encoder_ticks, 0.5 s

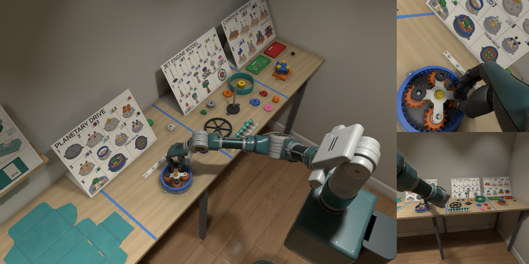R joints 42 26 -47 75 36 -57 23, 661 -104 64, -2 7 -100, 98 21 0, 15, tips 13 32 124, 24 64 125, 6 61 124, -11 43 56, -22 41 51. Torso joints 829. Base. Camera 131 522 1351, 34 -51 -79, -84 -55 0
2531,2349,1518,2901,2460,1404,2306,15,13,32,124,24,64,125,6,61,124,-11,43,56,-22,41,51,829,0,0,2048

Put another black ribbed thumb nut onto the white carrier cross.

2511,2166,1580,2854,2013,1068,2939,1,19,51,118,21,49,121,6,55,121,-11,43,55,-21,41,52,829,0,0,2048
